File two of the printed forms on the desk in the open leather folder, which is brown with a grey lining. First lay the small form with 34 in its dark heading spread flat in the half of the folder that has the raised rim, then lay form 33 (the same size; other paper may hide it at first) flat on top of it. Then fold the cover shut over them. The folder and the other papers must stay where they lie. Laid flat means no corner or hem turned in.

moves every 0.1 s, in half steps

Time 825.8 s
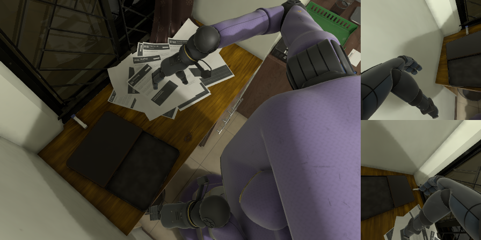C565 R502662361500600500401500486083t517489604i526592607m507592607e591621398 L504683261501600499599500513083t517511604i526408607m507408607e570666208

R504498498t500501500i500499500m500499500 L504498498
R499504522500506500500t500511501i500488500m500488500 L506510499509500496500e504502489
R491516563500518500500 L514530502523498492500e510506474
R489524588500524500500t500515501i500489500m500489500 L519542503530498489500e522508466
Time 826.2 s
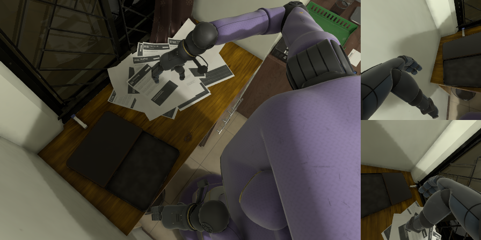C565 R500665370501600500400501495067t517499605i526582607m507582607e593622397 L505688261505599510599494514083t517511604i526408607m507408607e571667205

R489526593500526500500t500513500i500489500m500489500 L520542500535496489500e534510472
R487524593501526502500t500513500i500488500m500488500 L521538497535494489500
R487526593501526502500t500511500i500488500m500488500 L521536497534492492500e538510472
R487526593501526502500t500505500i500495500m500495500 L519534494534490492500e531506462
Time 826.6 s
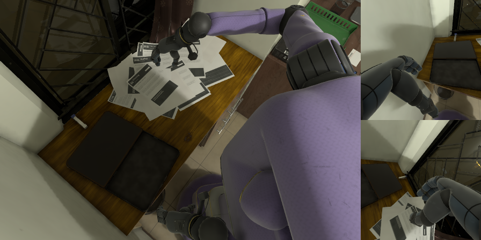C565 R497670388500600500401500512042t517512606i526570607m507570607e594624396 L509695262511594532597484515083t517511604i526408607m507408607e579669199

R487526593500526500500t500503500i500495500m500495500 L521534488534488493500e527502453
R487524593502526499500t500502500i500496500m500496500 L522532481532484494500e531498447
R487524593503526501500i500497499m500498499 L522532475530482498500e539498454
R487526593501526502500t501511498i500492498m500495499 L517524479522486499500e535500471
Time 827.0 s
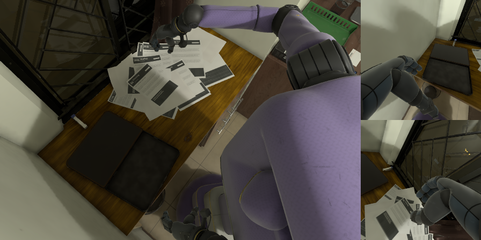C565 R494678412500600500406500533033t517516606i526564606m507564606e590625396 L514704259509582556594475522083t517511604i526408607m507408607e586669188

R487526593500526500500t500503499i500497499m500498499 L510510489
R487526593502526499500t500508499i500493499m500497500 L504498498503498501500
R485524594503526501500t499496501i500503501m500503501 L502498499
R486524592501526502500i500503501m500503501
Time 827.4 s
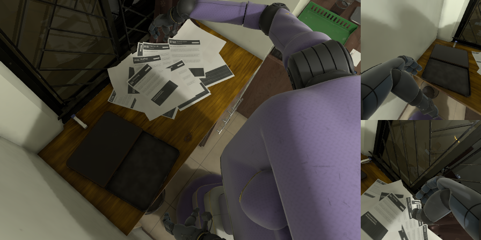C565 R491683430500600500413501549023t517522605i526561606m507561606e581625398 L514704259507581559594475523083t517511604i526408607m507408607e589669187

R488524591501524502500t500495501
R493516567503518501500
R500504529
R503498503500502500500
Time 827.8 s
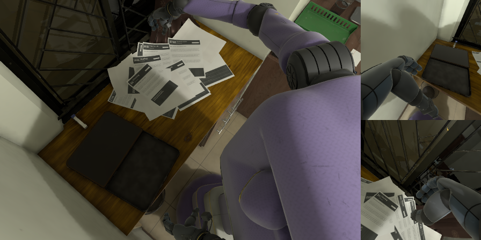C565 R488688445500600500420500560031t517517606i526564607m507564607e571625397 L514704258507581558594475523083t517511604i526408607m507408607e589669187

hold
hold
R501496497
hold
L503496497
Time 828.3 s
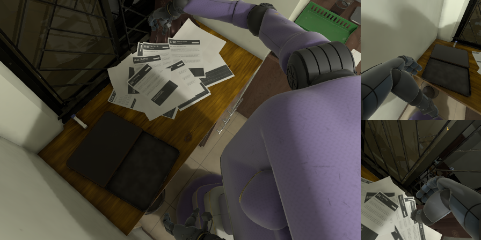C565 R488688444500600500420500560031t517517606i526564607m507564607e571625397 L514704258507581558594475523083t517511604i526408607m507408607e589669187

hold
hold
hold
hold
R504502498 L502502499
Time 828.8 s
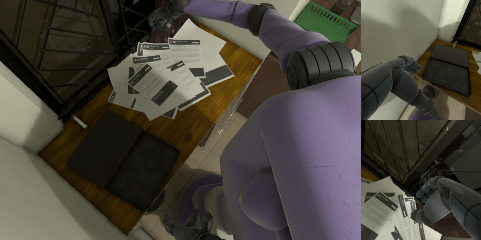C565 R488688444500600500420500560031t517517606i526564607m507564607e571625397 L514704258507581558594475523083t517511604i526408607m507408607e589669187

R504510498e499514498 L502510499e508516514
R503518497e499528498 L504520498e513528518
R504526498e499538498 L504528498e512536517
R502532499e498544496 L501534497e509540516
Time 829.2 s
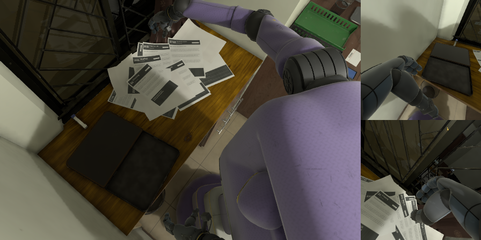C565 R489693445500600500420500560031t517517606i526564607m507564607e571630397 L514710258508581558594474523083t517511604i526408607m507408607e591674189

R503542497e498550495 L501542497e509544516
R503548497e495552494 L502548499e510544517
R502546499e496550495 L504548498e508542514
R502540499e497546497 L503540497e507542510
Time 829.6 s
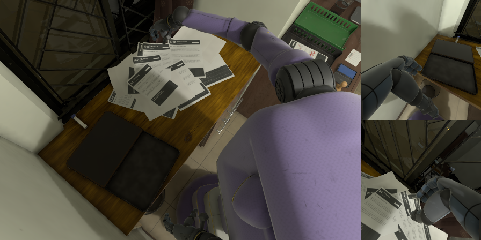C565 R488704445500600500420500560031t517517606i526564607m507564607e570641396 L514720258508581558594475523083t517511604i526408607m507408607e593683192

R503538497e498546496 L501540497e505542511
R503536497e499544498 L502538499e504542509
R504536498e499544498 L504538498e504542509
R502538499e499544498 L504540498e504542509
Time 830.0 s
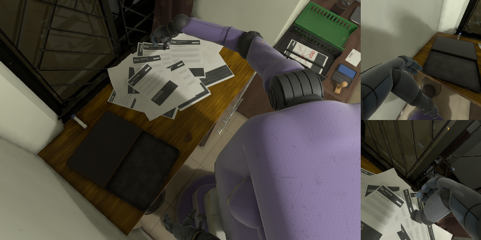C565 R488712445500600500420500560031t517517606i526564607m507564607e570651395 L514728258508581558594475523083t517511604i526408607m507408607e595693194

R503538497e499544498 L502538499e501542508
R502538499e499546498 L501540497e501542508
R502536499e499544498 L501538497500500500500e503542507
R503538497e499546498 L502540499e504542509
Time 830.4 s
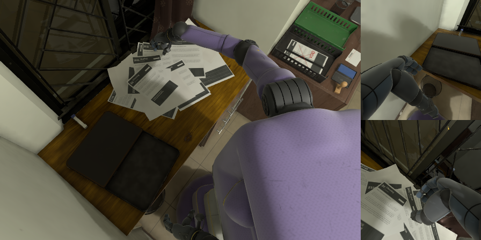C565 R488722445500600500420500560031t517517606i526564607m507564607e570661395 L514738258508581558594474523083t517511604i526408607m507408607e596702195

R503538497e499544498 L502538499e504542509
R504540498e497546497 L504540498e503542507
R502536499e497544499 L504538498e503542507
R501538497e497544499 L501540497e503542507
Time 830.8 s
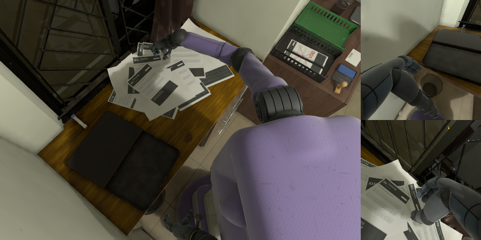C565 R488731445500600500420500560031t517517606i526564607m507564607e570671394 L514747258508581558594474523083t517511604i526408607m507408607e597711197

R501536497e499544498 L501538497e501542508
R503536497e499546498 L502538499e501542508
R504540498e498546496 L502542499e503542507
R504540498e497546497 L502542499e504540509
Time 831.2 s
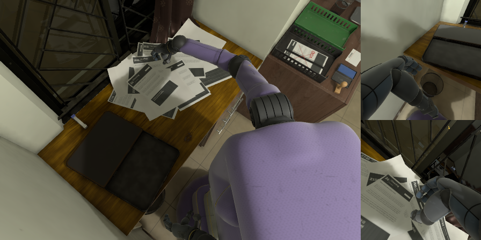C565 R489741444500600500420500560031t517517606i526564607m507564607e570681394 L514757258508581558594474523083t517511604i526408607m507408607e597720198

R502536499e497544497 L504538498e504540509
R502536499e497544497 L504538498e503540507
R504536498e497544497 L501538497e501540508
R503534497e499542498 L501534497e502540510
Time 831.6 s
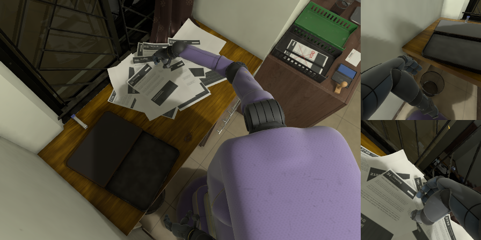C565 R489749444500600500420500560031t517517606i526564607m507564607e570690393 L514766258508581558594474523083t517511604i526408607m507408607e598729200

R501538497e497544497 L502538499e503540512
R502536499e497546497 L502538499e503540512
R502530499e498544496 L502532499e503540512
R504522498e501540497 L502524499e504536514
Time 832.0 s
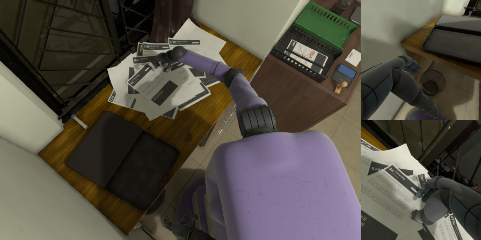C565 R488757445500600500420500560031t517517606i526564607m507564607e570700393 L514773258508581558594474523083t517511604i526408607m507408607e599738202

R504514498e499530498 L501516497e504524514
Re498516496 Le505510511
hold
R501498497
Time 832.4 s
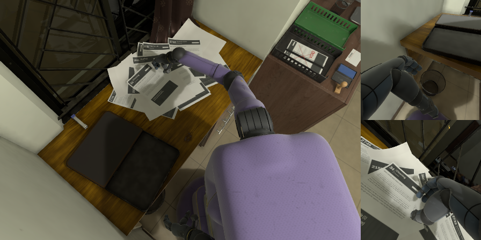C565 R489758445500600500420500560031t517517606i526564607m507564607e570704392 L514775258508581558594474523083t517511604i526408607m507408607e600741204

hold
L502500499
hold
R502510499
R500534500
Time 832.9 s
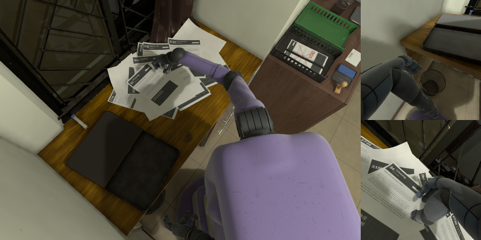C565 R488759445500600500420500560031t517517606i526564607m507564607e569705392 L514775258508581558594474523083t517511604i526408607m507408607e600741204

R500556500
R500566500
R501556497
R501528497
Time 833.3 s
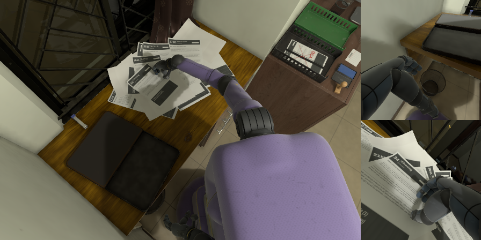C565 R488773445500600500420500560031t517517606i526564607m507564607e564709389 L514775258508581558594474523083t517511604i526408607m507408607e600741204

R502508499
R504504498
R504504498
R502504499
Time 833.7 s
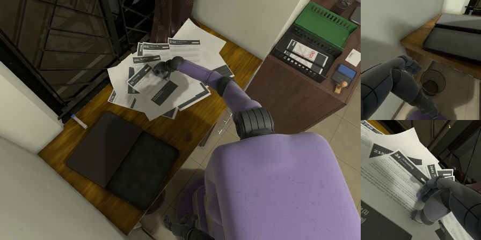C565 R488775445500600500420500560031t517517606i526564607m507564607e563710388 L514775258508581558594474523083t517511604i526408607m507408607e600741204

R501502497
R501502497
R504504498
R504504498
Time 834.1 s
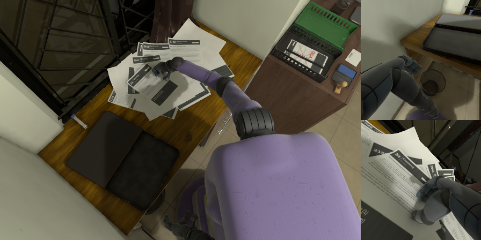C565 R488776445500600500420500560031t517517606i526564607m507564607e562710388 L514775258508581558594474523083t517511604i526408607m507408607e600741204

hold
hold
R503504497t500506500i500495500m500495500
hold
Rt500507500i500495500m500495500
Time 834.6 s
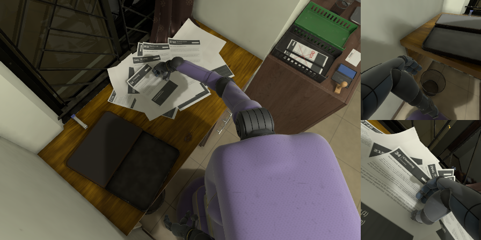C565 R488776445500600500420500560027t516517606i526560607m507560607e562710388 L514775258508581558594474523083t517511604i526408607m507408607e600741204

R504506498t501502500i500495500m500495500
Ri500495500m500495500
R504504498i500495500m500495500
Ri500494500m500494500
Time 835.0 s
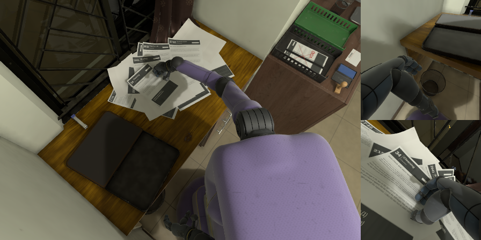C565 R488776445500600500420500560023t516516606i526555607m507555607e562710388 L514775258508581558594474523083t517511604i526408607m507408607e600741204

Ri500494500m500494500
Ri500494500m500494500
Ri500494499m500494499
Ri500494499m500494499
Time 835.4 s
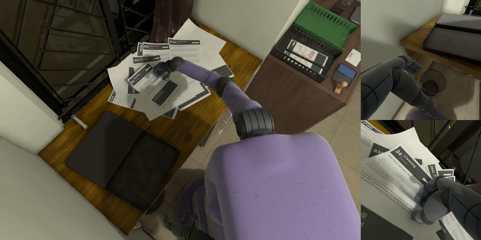C565 R488776445500600500420500560018t516516606i526549607m507549607e562710388 L514775258508581558594474523083t517511604i526408607m507408607e600741204

R505506498i500494499m500494499
Ri500495500m500495500
Ri500495500m500495500
Ri500495500m500495500
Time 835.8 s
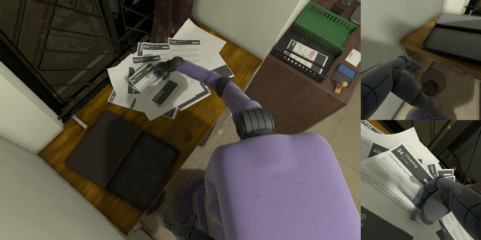C565 R488776445500600500420500560012t516516606i526544607m507544607e562710388 L514775258508581558594474523083t517511604i526408607m507408607e600741204

Rt501511498i500497498m500499499
Rt501519496i500494496m500497498
Rt502524494i500491494m500495497
Rt502522494i500491495
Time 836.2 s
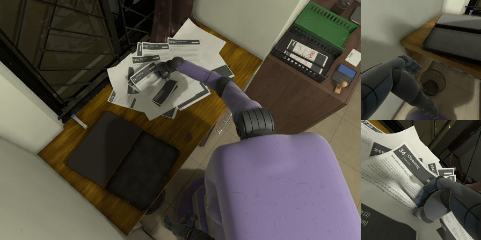C565 R488776445500600500420500560000t517525605i526540605m507540605e562710388 L514775258508581558594474523083t517511604i526408607m507408607e600741204

hold
Ri500492496
Ri500491496m500496499
hold
